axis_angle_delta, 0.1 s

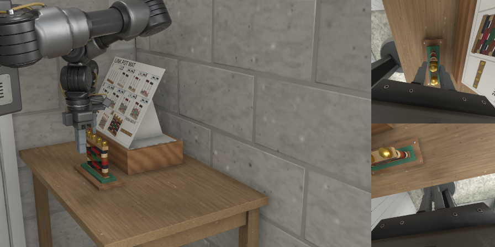R 338 -153 160, 0 0 -100, -42 -91 0, 7. L 520 -1 148, 0 0 -100, 76 -65 0, 30. Camera -582 -1118 589, 81 53 -26, 54 -84 -1

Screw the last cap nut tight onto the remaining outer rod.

right position: 0.0 0.0 0.0; gripper: 0.9
left rotation: 0.00 0.00 1.00 32.0
